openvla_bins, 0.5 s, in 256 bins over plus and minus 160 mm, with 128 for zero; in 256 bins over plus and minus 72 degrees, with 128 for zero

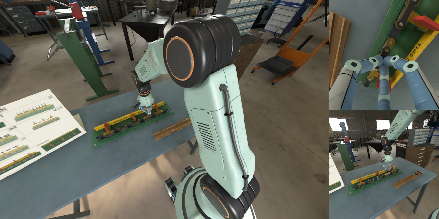R -105 14 689, 1 66 75, -40 -68 61, 0, tips 0 -11 146, 6 3 146, -6 3 146. Base. Head -28 52. Camera 642, 0 -62 -79

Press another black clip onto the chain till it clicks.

119 135 138 128 124 124 0 128 128 128 128 128 128 128 128 128 128 128 128 128 128
